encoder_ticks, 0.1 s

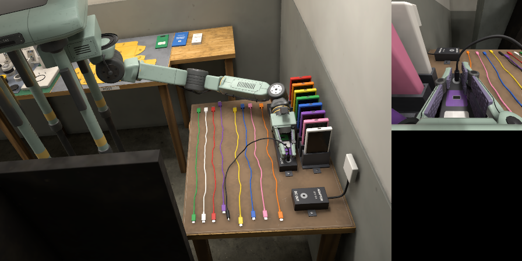R joints -1 63 64 56 59 61 75, 764 -495 821, -24 -93 -29, -97 25 0, 21. Torso joints 617. Base. Camera 403 -1226 1665, 7 75 -66, 97 -22 -15
2033,2767,2771,2684,2718,2740,2901,21,617,0,0,2048

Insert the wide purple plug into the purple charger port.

1970,2788,2805,2758,2749,2755,2837,21,617,0,0,2048
